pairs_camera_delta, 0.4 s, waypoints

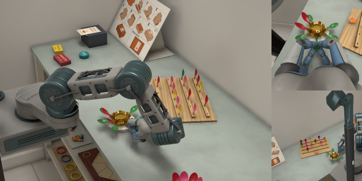R -3 145 1737, -50 6 86, 78 46 42, 8, tips 0 -13 156, 14 0 156, 0 14 156, -14 0 156. Base. Camera 1085, 1 -85 -53

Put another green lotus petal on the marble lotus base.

position x=-2 y=+0 z=+4 grip=-8 thumb thumb_x=+0 thumb_y=+2 thumb_z=-1 index index_x=-1 index_y=+1 index_z=-1 middle middle_x=-1 middle_y=-3 middle_z=-2 ring ring_x=+4 ring_y=+1 ring_z=-2 | base forward=+0 left=+0 turn_left=+0.0
